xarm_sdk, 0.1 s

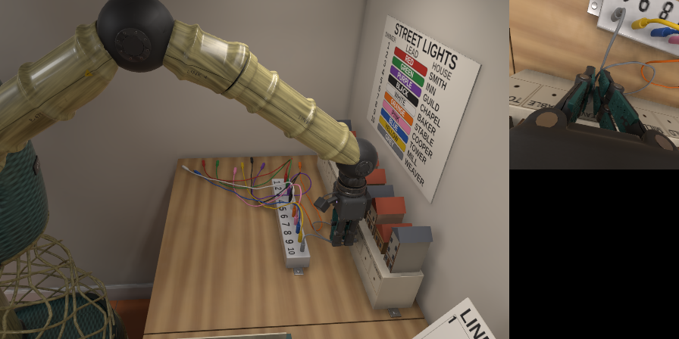R 902 -388 85, 2 1 -100, 24 97 1, 10. Base. Camera 483 -939 718, 27 79 -55, 95 -32 1
arm.set_servo_cartesian([901.7, -387.7, 84.6, 179.3, 1.1, 165.8])
arm.set_gripper_position(73)
base.move(0.0, 0.0, 0.0)

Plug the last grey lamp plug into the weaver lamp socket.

arm.set_servo_cartesian([910.4, -390.8, 84.2, 179.4, 1.6, 165.7])
arm.set_gripper_position(2)
base.move(0.1, 0.0, 0.0)
